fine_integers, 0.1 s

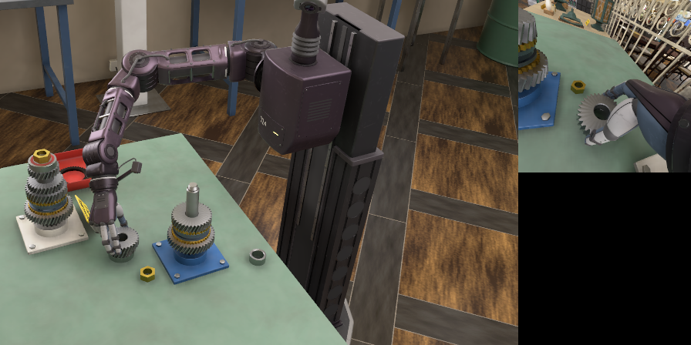R 532 42 47, -25 23 -94, 58 82 4, 73, tips 13 -1 105, 20 85 106, 5 83 105, -8 34 51, -18 33 46. Base. Camera 846 1045 992, -46 -68 -58, -86 50 10
53210,4207,4674,-8435,-26883,-2032,7266,1279,-98,10512,2020,8518,10565,542,8339,10545,-816,3351,5094,-1778,3313,4580,0,0,0

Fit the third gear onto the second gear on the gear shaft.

53247,4251,5510,-8441,-26878,-1995,5752,1573,4649,9706,1901,6183,10874,517,5864,10288,-822,3359,4987,-1772,3316,4466,1,16,0
